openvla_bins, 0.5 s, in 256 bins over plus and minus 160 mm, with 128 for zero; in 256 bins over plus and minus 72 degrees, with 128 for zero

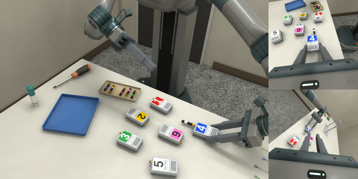R 61 -80 854, 72 69 -11, -22 8 -97, 24. L 276 155 864, -68 26 68, 46 -58 68, 49. Camera 702, 0 -76 -65

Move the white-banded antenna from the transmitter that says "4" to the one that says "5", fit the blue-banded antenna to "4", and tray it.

128 128 128 128 128 128 48 120 88 99 127 125 134 78
